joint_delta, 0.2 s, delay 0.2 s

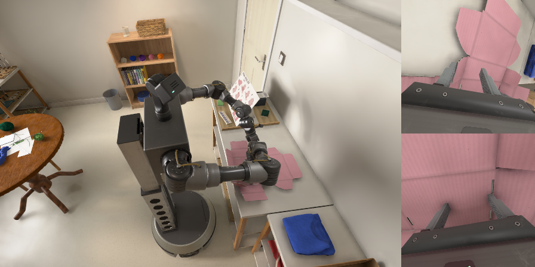R joints 80 6 -114 85 -64 -8 -10, 488 -70 15, 0 0 -100, -2 -100 0, 88. L joints 74 29 -98 86 -39 -13 -43, 613 102 69, 32 -44 -84, -11 -90 43, 56. Torso joints 776. Base. Camera 107 -677 1127, 10 69 -72, 98 -20 -5

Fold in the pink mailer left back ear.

R495499497493506501491499 L491512512502521522496499 B500500500
